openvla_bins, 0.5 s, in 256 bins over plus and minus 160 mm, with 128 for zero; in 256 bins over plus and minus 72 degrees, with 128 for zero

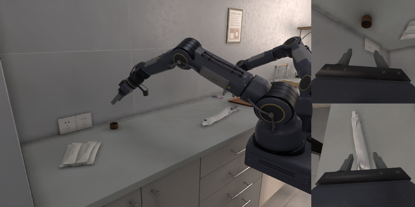R 474 -59 1317, -49 85 -21, -65 -18 74, 59. L -208 -18 1085, -67 65 36, -24 27 -93, 66. Base. Camera 430, -3 -96 -27

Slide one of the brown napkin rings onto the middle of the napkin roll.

128 128 128 128 128 128 138 126 143 131 128 128 128 153 128 128 128
